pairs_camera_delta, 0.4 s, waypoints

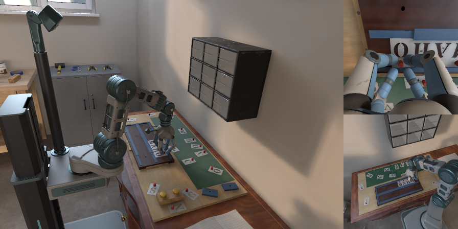R -43 197 1256, -5 90 43, 39 -37 84, 25, tips 0 -22 157, 21 0 157, 0 22 157, -22 0 157. Base. Camera 775, 4 -90 -43

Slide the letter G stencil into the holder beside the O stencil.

position x=+25 y=+5 z=-60 rotation rx=+0.5 ry=-13.1 rz=-5.8 grip=-8 thumb thumb_x=+0 thumb_y=+5 thumb_z=-2 index index_x=-6 index_y=+0 index_z=-2 middle middle_x=+0 middle_y=-6 middle_z=-2 ring ring_x=+6 ring_y=+0 ring_z=-3 | base forward=+0 left=+0 turn_left=+0.0
